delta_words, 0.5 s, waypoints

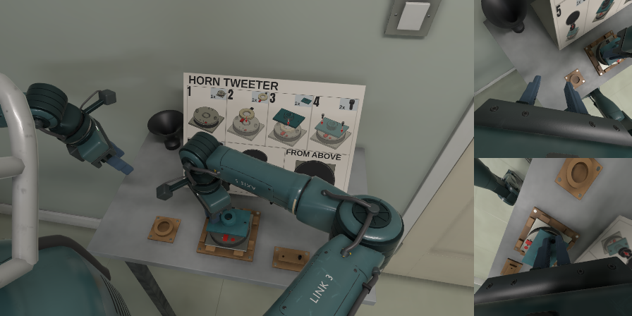R -86 641 404, 0 100 0, -56 0 83, 12. L -280 536 483, 31 93 20, 55 0 -84, 47. Base. Camera 709, -3 74 67, 100 5 0

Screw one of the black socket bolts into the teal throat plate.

R right 0 ccw 69 B500500500
